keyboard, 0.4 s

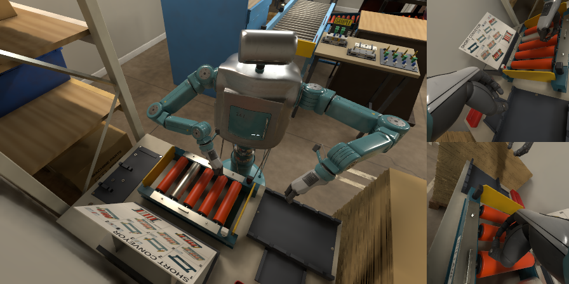R 20 830 526, 0 100 -1, 50 -1 -87, 3, tips 18 34 106, 19 58 108, 6 45 64. L 304 694 340, -1 100 0, 89 1 45, 20, tips 15 -29 125, 21 -64 125, 4 -64 125. Base. Camera 941, 1 76 65, 100 -1 0

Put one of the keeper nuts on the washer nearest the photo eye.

R> d61 f6 w2 q16 x2
